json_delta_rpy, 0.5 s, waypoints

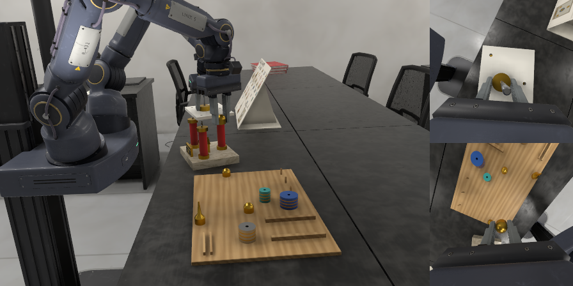R 463 -138 222, 0 0 -100, -82 -57 0, 25. L 405 159 195, -14 42 -90, 95 32 0, 39. Base. Camera 481 -1149 483, -4 95 -31, 100 2 -6

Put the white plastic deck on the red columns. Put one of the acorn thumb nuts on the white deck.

{"right": {"position": {"x": 0.2, "y": -0.2, "z": 0.1}, "grip": 0.17}, "left": {"position": {"x": 0.5, "y": -1.6, "z": -22.4}, "rotation": {"roll": 0.1, "pitch": 0.0, "yaw": 0.0}, "grip": 0.31}, "base": {"forward": 0.0, "left": -0.1, "turn_left": 0.0}}
